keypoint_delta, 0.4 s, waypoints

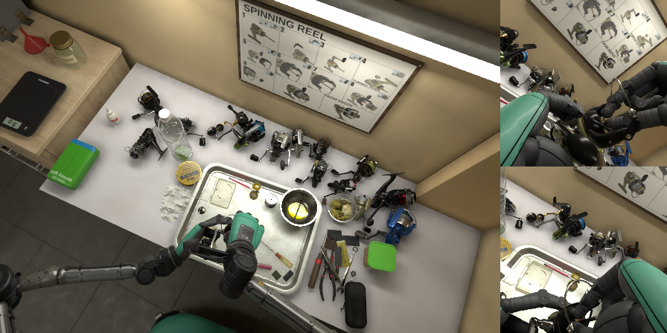R -40 820 146, -23 97 8, 37 1 93, 0, tips 14 36 124, 17 54 124, 6 45 65, -10 42 58, -22 41 53. L -54 865 125, 99 5 -15, -15 1 -99, 81, tips 14 2 125, 23 -93 125, 7 -95 125, -10 -43 55, -22 -42 51. Base. Camera 1039, 0 93 36, 100 0 0

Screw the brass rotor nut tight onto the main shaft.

R502500499514503497483495506t501498500i499504501m500499504r500498504l500500502 L501499499503501516498501487t503456496i499524500m500518498r500500500l500500500 B500500500
